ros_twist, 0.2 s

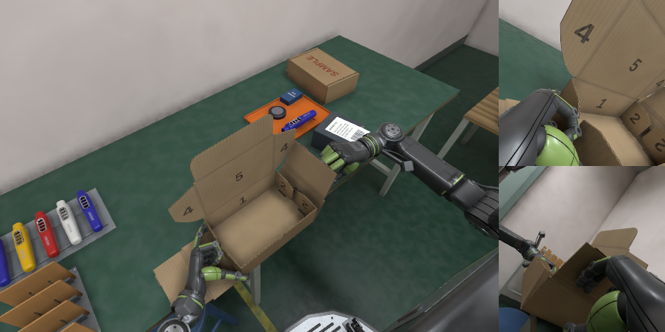R 418 -140 838, 4 77 -63, 4 63 77, 49, tips 15 15 125, 24 79 125, 6 78 125, -10 40 66, -21 39 59. L 400 151 787, 9 -96 -26, -99 -7 -9, 96, tips 14 31 114, 20 -35 72, -3 -144 111, -10 -40 66, -20 -38 58. Base. Camera 117 237 1445, 56 -30 -77, -50 -87 -3

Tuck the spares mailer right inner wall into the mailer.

right_twist: {linear: {x: 0.000, y: 0.010, z: 0.005}, angular: {x: 0.00, y: 0.00, z: 0.00}}
right_gripper: {position: 0.050}
right_thumb: {thumb_x: 0.000, thumb_y: 0.000, thumb_z: 0.000}
right_index: {index_x: 0.000, index_y: 0.000, index_z: 0.000}
right_middle: {middle_x: 0.000, middle_y: 0.000, middle_z: 0.000}
right_ring: {ring_x: 0.000, ring_y: 0.000, ring_z: 0.000}
right_little: {little_x: 0.000, little_y: 0.000, little_z: 0.000}
left_twist: {linear: {x: 0.000, y: 0.000, z: 0.000}, angular: {x: 0.00, y: 0.00, z: 0.00}}
left_gripper: {position: 0.096}
left_thumb: {thumb_x: -0.001, thumb_y: -0.007, thumb_z: 0.008}
left_index: {index_x: 0.000, index_y: 0.000, index_z: 0.000}
left_middle: {middle_x: 0.041, middle_y: -0.018, middle_z: -0.017}
left_ring: {ring_x: 0.000, ring_y: 0.000, ring_z: 0.000}
left_little: {little_x: 0.000, little_y: 0.000, little_z: 0.000}
cmd_vel: {linear: {x: 0.000, y: 0.000}, angular: {z: 0.00}}
